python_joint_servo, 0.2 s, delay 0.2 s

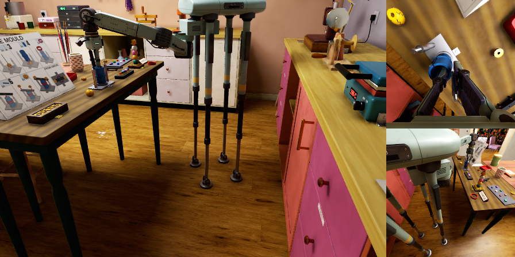R joints -63 108 77 75 75 107 -43, 748 225 968, -1 -1 -100, 46 -89 0, 12. Torso joints 570. Base. Camera 648 1724 1285, -24 -87 -43, -96 27 -1
arm.servo_j([-1.104, 1.877, 1.348, 1.313, 1.311, 1.860, -0.759])
arm.gripper.move(0.012)
torso.move(0.570)
base.move(0.000, 0.000, 0.000)

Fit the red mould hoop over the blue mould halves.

arm.servo_j([-1.082, 1.920, 1.330, 1.250, 1.290, 1.902, -0.736])
